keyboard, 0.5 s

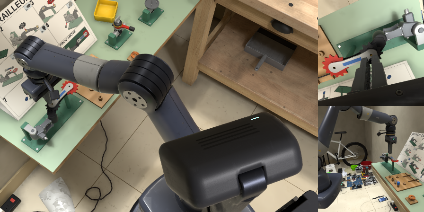R -272 1004 577, 0 100 0, -62 0 -78, 6. Base. Camera 1147, 5 87 49, 100 -6 0

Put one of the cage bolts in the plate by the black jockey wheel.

> f17 s1 x6
